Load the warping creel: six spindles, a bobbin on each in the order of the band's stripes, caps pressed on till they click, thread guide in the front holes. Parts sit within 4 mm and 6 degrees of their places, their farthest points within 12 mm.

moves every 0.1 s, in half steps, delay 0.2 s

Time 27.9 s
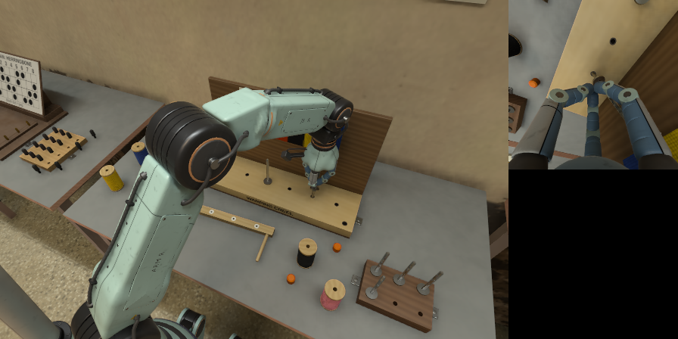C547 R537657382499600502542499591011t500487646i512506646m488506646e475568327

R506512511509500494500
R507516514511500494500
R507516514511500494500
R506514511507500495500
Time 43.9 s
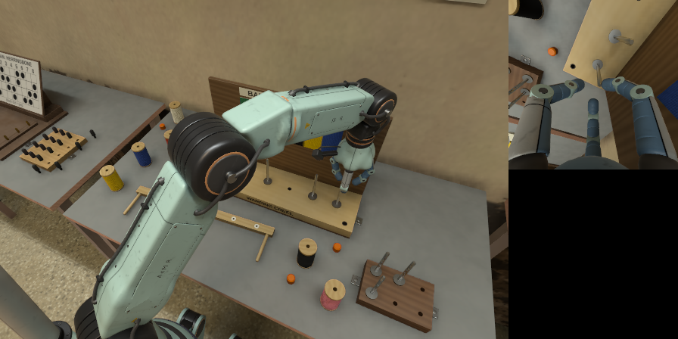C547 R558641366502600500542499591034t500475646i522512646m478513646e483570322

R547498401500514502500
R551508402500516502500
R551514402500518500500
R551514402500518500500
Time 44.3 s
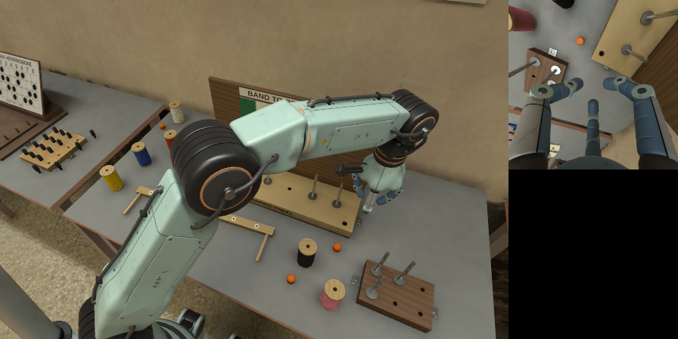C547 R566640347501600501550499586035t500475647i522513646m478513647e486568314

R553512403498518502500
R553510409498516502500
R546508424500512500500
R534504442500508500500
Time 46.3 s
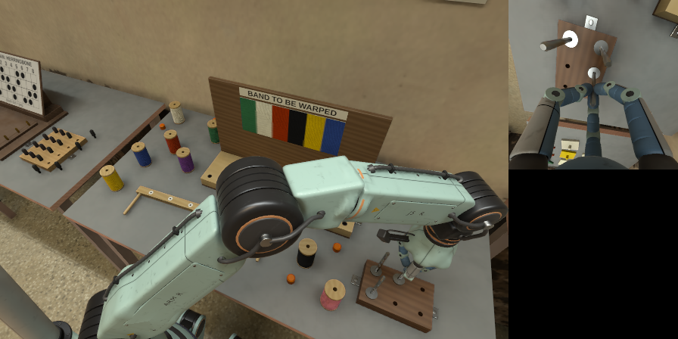C547 R582657319500600499564500577003t500491645i508505644m492505645e499575305

hold
R500466500i489494494
R496436507
R480440539
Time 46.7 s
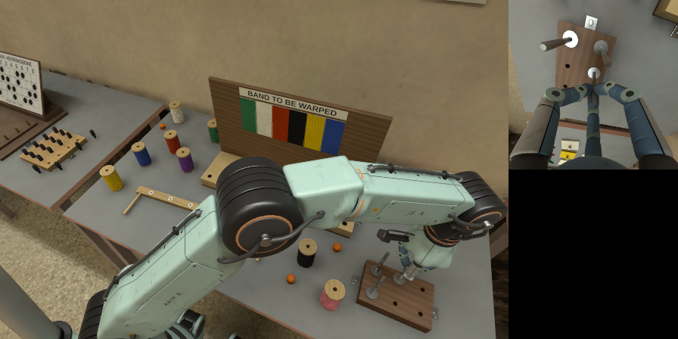C547 R582654319500600499564501577003t500491645i509505645m492505645e498575305

R462466574
R450480594
R442490594
R431494586500498500500
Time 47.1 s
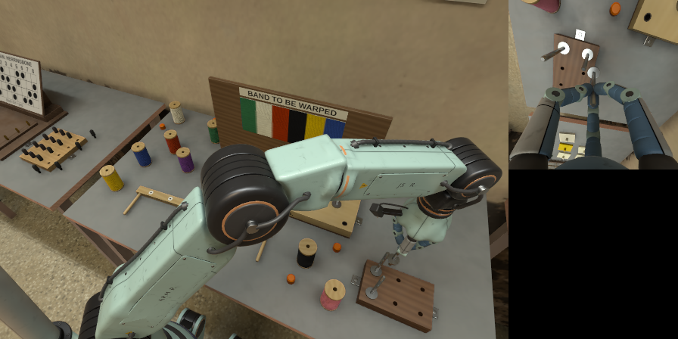C547 R575645332500600499564500577003t500491645i508505645m492505645e492571310

R422496580500492500500
R416498573502482500500
R413500568502474500500
R414500570500470500500
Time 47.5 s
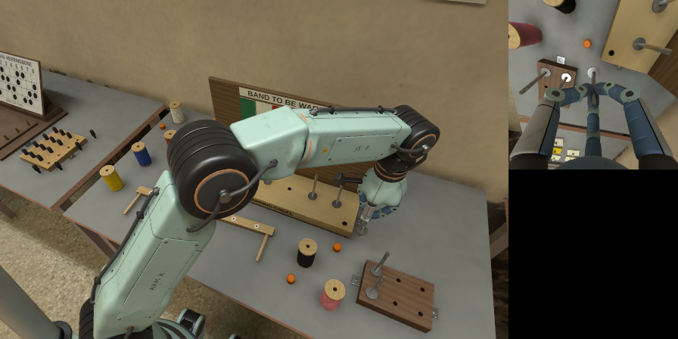C547 R556644351501600500556500583003t500491645i508505645m492505645e481565315

R418500573500472502500
R421500578502482502500
R424500581
R424502582
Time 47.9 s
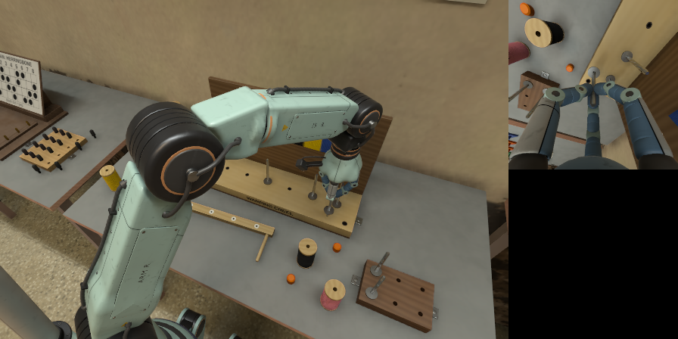C547 R540644366501600500542500591003t500491645i508505645m492505645e471561318

R430502582
R443502570
R456504554
R478504528
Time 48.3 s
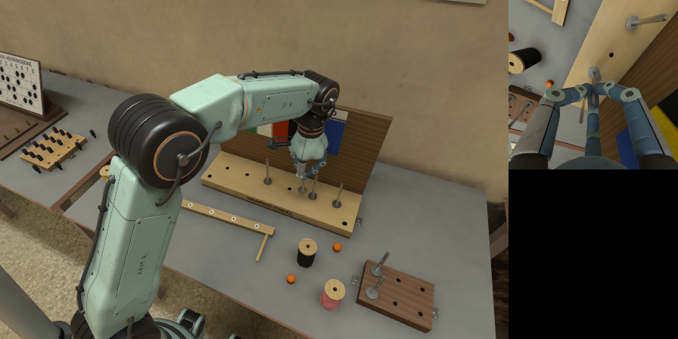C547 R525645383501600500542500591003t500491645i508505645m492505645e466561323

R494502509
R500500500500500500500
hold
hold
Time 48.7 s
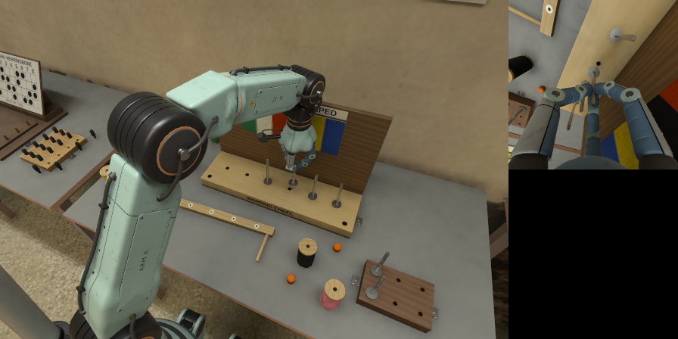C547 R523645386501600500542500591003t500491645i508505645m492505645e466562325

R494502511
R485506522
R488508518498500500500
R496506507
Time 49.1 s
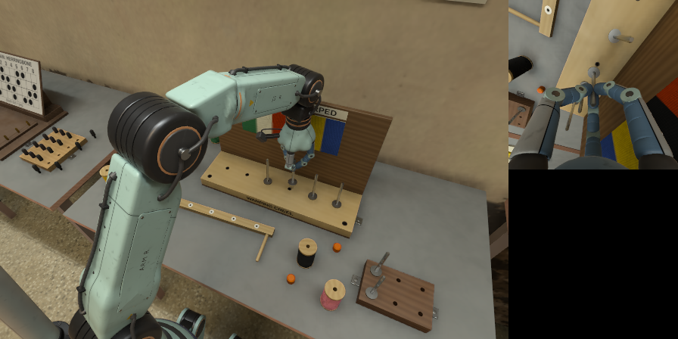C547 R521646389501600500542500591003t500491645i508505645m492505645e466562326

R500508500
R500510498
R500510500
R500508500
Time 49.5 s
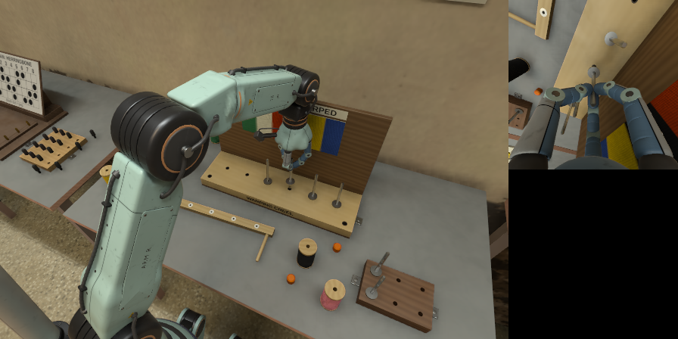C547 R521648389501600499542501591003t500491645i508505645m492505645e466563327

R500506500
R500506500
hold
hold
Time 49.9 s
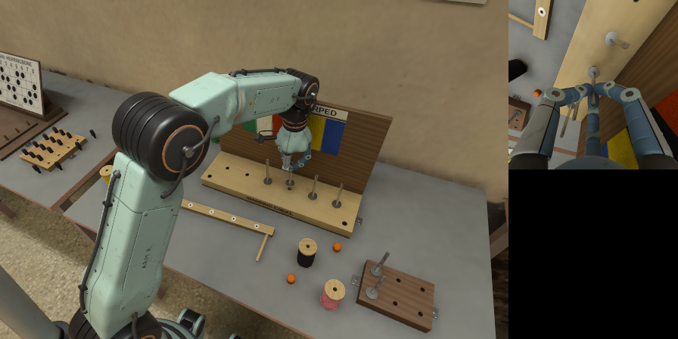C547 R521649390501600499542501591003t500491645i508505645m492505645e466563327

hold
R500512500
R500524500
R500530500
R500534500
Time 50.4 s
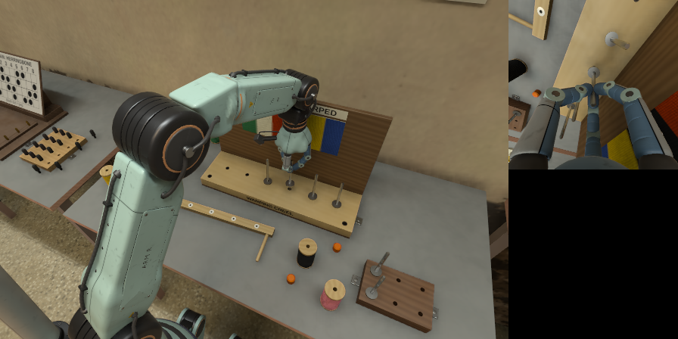C547 R521651390501600499542501591002t500491645i508505645m492505645e466564328

R500532500
R500524500
R500516500
hold
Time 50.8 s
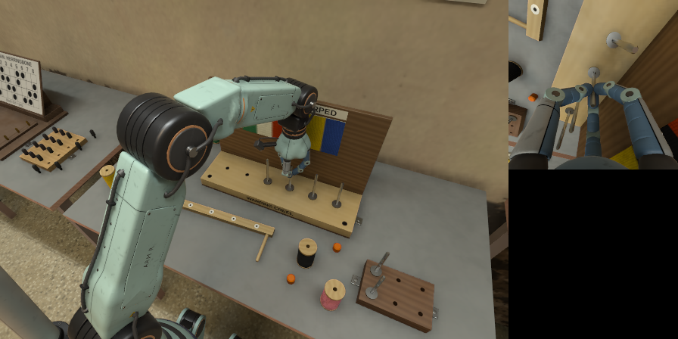C547 R521656390501600499542500591002t500491645i508505645m492505645e467565329

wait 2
R498506500t500504498i495497497m506496497
R498504500t500500499i499500500m501500500
Rt500498500i502501500m498501500
R500498500t500496500i504502500m497502500
R500470500t500489501i510506500m490506500
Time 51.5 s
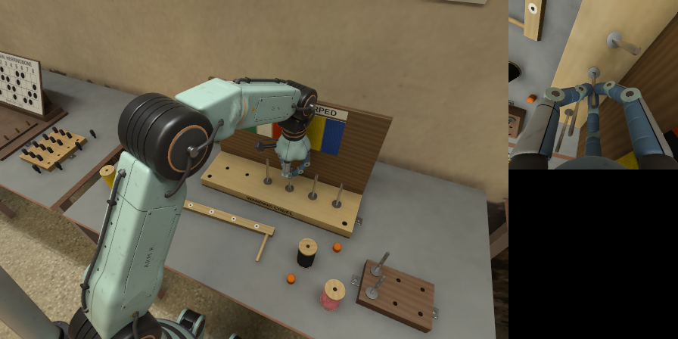C547 R521656390501600499542500591004t500490645i509505645m491505646e467565329

R503440496t500486501i512507501m487507500
R517426479t500489501m489506501
R535430456t500494501m494503501
R550452437500500502500i502501501
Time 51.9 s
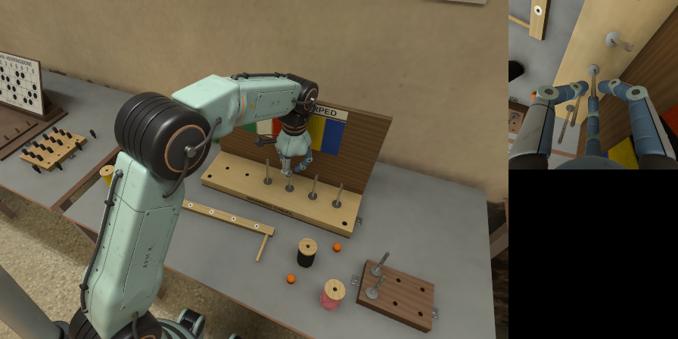C547 R521648389501600499542501591027t500478646i519511645m482511645e466562326

R559472422
R562490417500494500500
R562502415500488500500
R562510415500480500500
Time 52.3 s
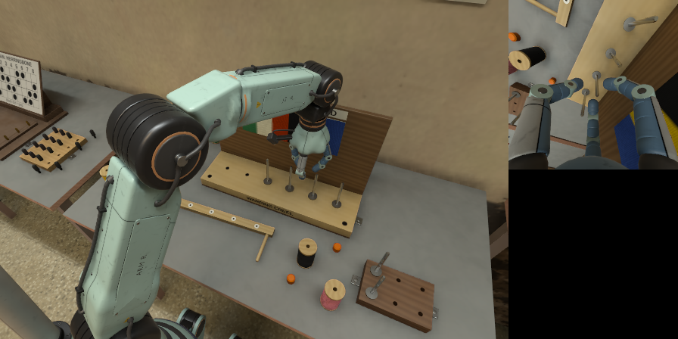C547 R534639372500600500540500591035t500475647i522513647m478513646e468560319

R562514417500474500500
R562516415500470500500
R562516415498470500500
R562514417498470498500
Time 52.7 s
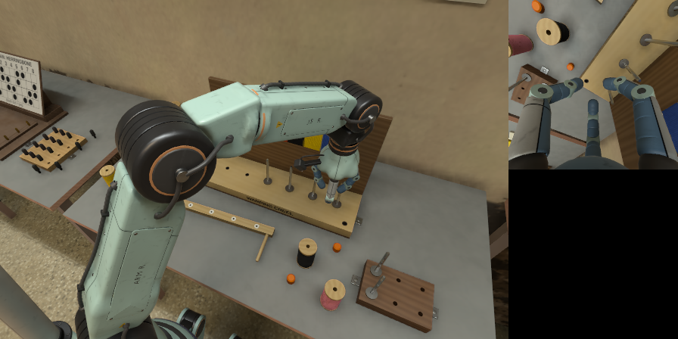C547 R545641356500600500526500597035t500475647i522513647m478513646e473560314

R562510417500470498500
R564504415500470500500
R563500421500472500500
R554502434500480500500
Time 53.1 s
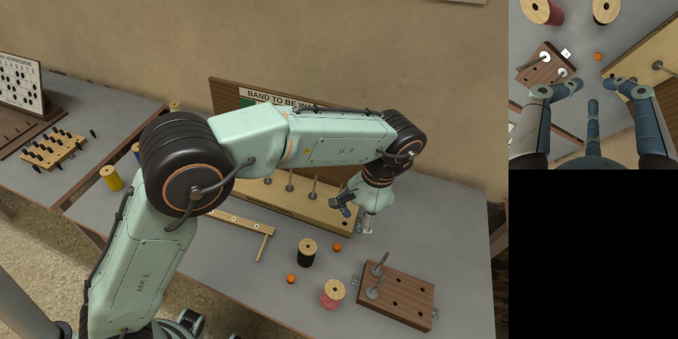C547 R561643335500600500501500600035t500475647i522513647m478513646e480563310

R541502451500490500500
R520500473
R506500491498498498500
hold
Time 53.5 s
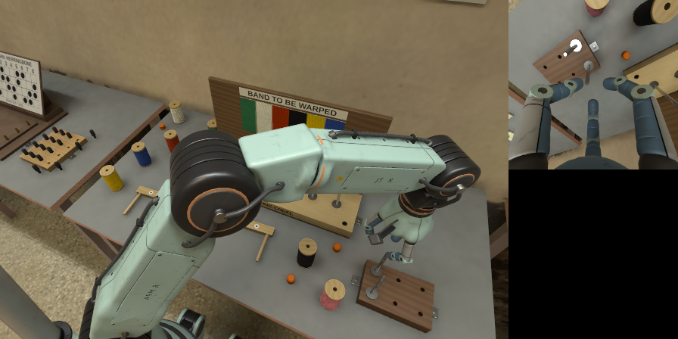C547 R569643324499600501491499600035t500475647i522513647m478513646e487566306

hold
R500522502500502500500t500506500i495497500m505497500
R500546502t500512500i490494500m510494500
R502554500t500512500i490494500m510494500
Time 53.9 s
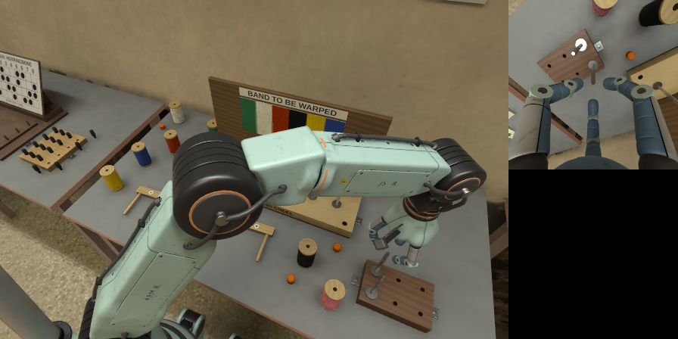C547 R570644324500600500491500600035t500475647i522513647m478513646e487566307

R500548500
R500536500t500504498i494497497m505497497
R500524500t500503500i496498500m504498500
R500512500t500504499i495497498m504498498
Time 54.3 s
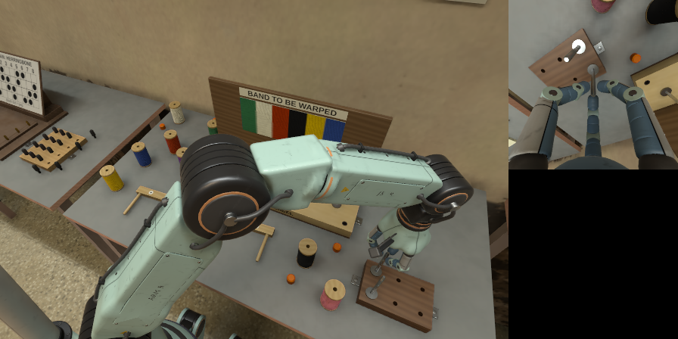C547 R570655324500600500491500600011t500487647i512507647m488507646e489568307

Rt500507497i491495495m509495496
Rt500510494i487492491m513493491
Rt500509495i489493493m512493493
Ri489494493
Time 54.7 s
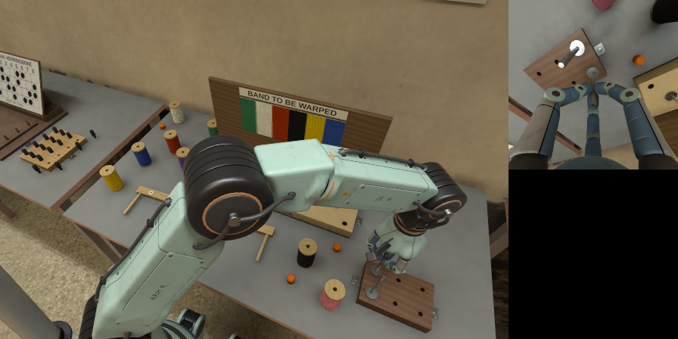C547 R570657324500600500491500600004t500490646i508505645m491505645e489568308

hold
hold
R500466500
R495438505
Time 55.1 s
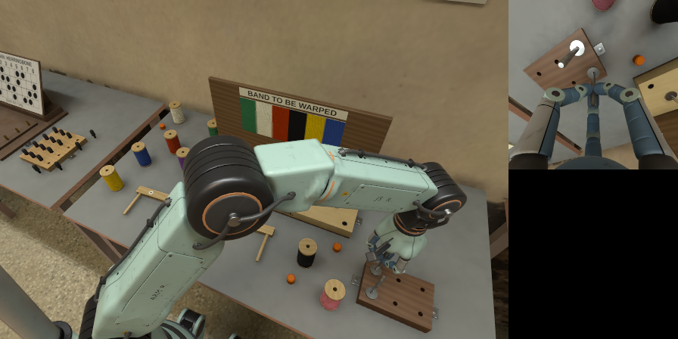C547 R570657324500600500491500600003t500491645i508504645m492505645e489568308

R472446529500506500500
R444472556500512500500
R428488571500516502500
R422494574500520502500
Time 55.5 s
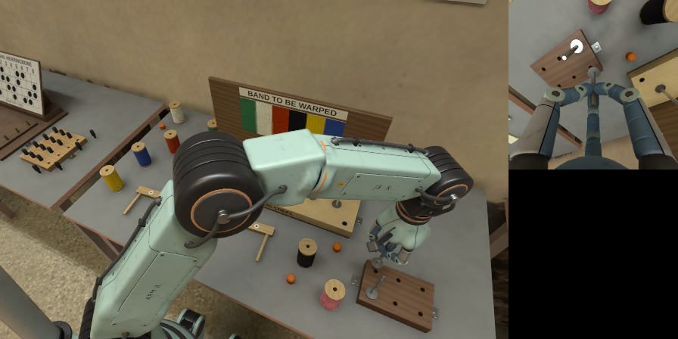C547 R565647329500600500494500600003t500491645i508504645m492505645e482563309

R420498573500522500500
R418498571500520500500
R418496571500520500500
R419494569502520502500
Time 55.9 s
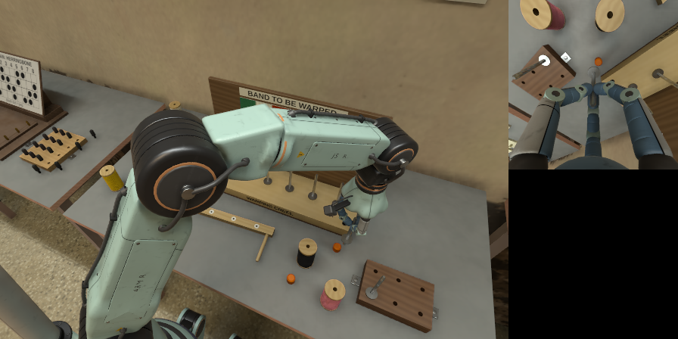C547 R548646345501600500509500600003t500491645i508504645m492505645e471558312

R417494569502522502500
R414494570500522500500
R416492571500520500500
R418492571502520502500
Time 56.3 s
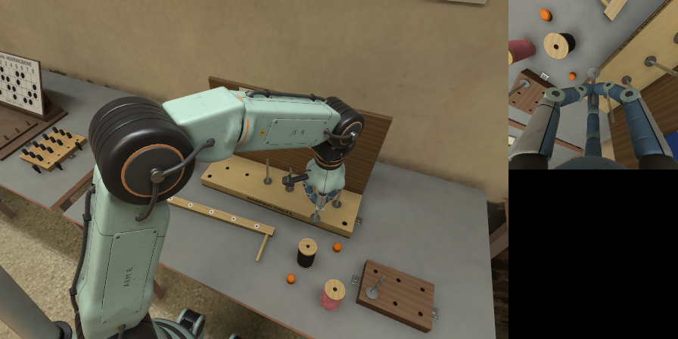C547 R530645360500600500525500597003t500491645i508504645m492505645e462555314

R418494573502520502500
R422496574500518502500
R423498576
R427500579502504500500i488496493m510493493
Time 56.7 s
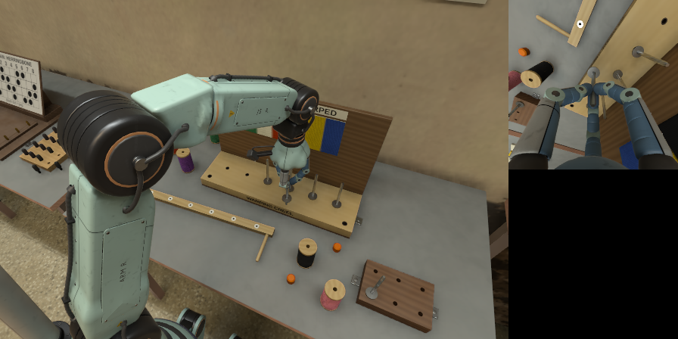C547 R512644376500600500539500592003t500491645i508504645m492505645e456555316

R428502581
R433502580
R443506568
R459508553
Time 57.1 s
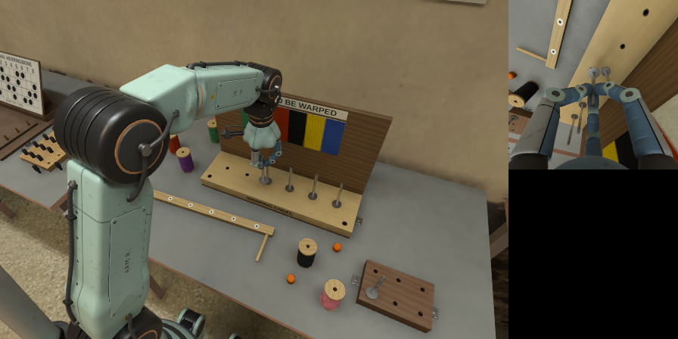C547 R496644393500600500542500591003t500491645i508505645m492505645e454557323

R478506528
R492502509
hold
Ri489495494
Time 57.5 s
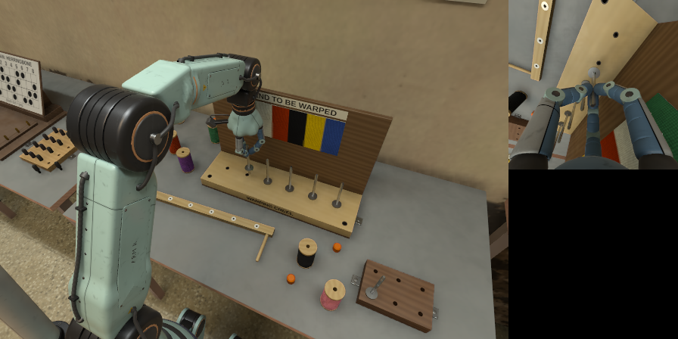C547 R489645402500600500542500591003t500491645i508505645m492505645e454559327

R500500502
R493504513498498500500
R486508520496498499500
R489510516496500499500
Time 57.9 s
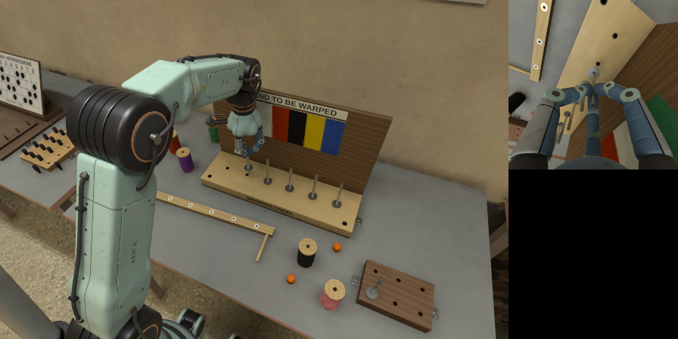C547 R488645403500600500542500591003t500491645i508505645m492505645e454560328

R497506505
R500508500
R500510498
R500510500
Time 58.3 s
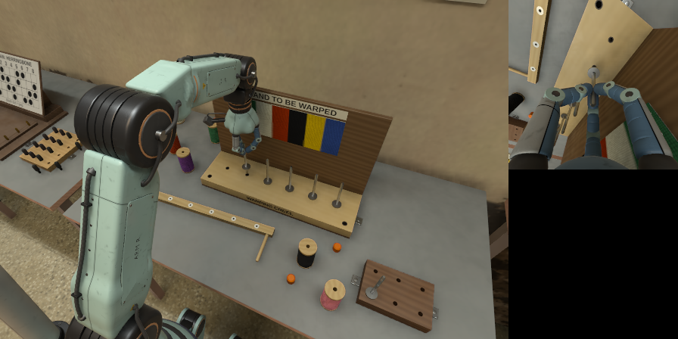C547 R487647405500600498542502591003t500491645i508505645m492505645e454561330

R500508500
R500508500
R500506500
R500504500
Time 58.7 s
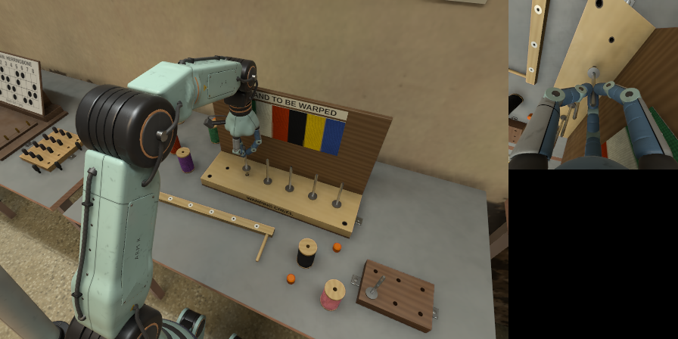C547 R487649405500600498542502591003t500491645i508505645m492505645e454561330

hold
hold
R500512500
R500522500
